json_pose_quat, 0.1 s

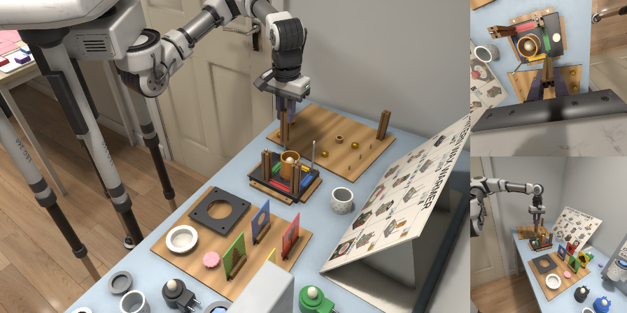R 632 -68 184, -1 -1 -100, -86 51 0, 19. Base. Camera 648 -860 754, -15 73 -66, 99 13 -8
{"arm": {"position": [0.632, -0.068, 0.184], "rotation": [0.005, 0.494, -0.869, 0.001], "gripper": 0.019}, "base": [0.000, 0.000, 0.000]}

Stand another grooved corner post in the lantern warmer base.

{"arm": {"position": [0.632, -0.068, 0.152], "rotation": [0.004, 0.494, -0.869, 0.001], "gripper": 0.000}}
